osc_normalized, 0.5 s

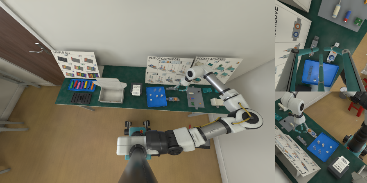R 497 -417 96, -1 -1 -100, -97 25 1, 22, tips 0 -17 199, 15 9 199, -15 9 199. Base. Camera 153 -11 941, 36 0 -93, -2 -100 -1

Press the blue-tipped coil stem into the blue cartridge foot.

[0.163, -0.011, 0.012, -0.001, 0.002, 0.061, 0.75, 0.000, 0.000, 0.000, 0.000, 0.000, 0.000, 0.000, 0.000, 0.000, 0.000, 0.000, 0.000]
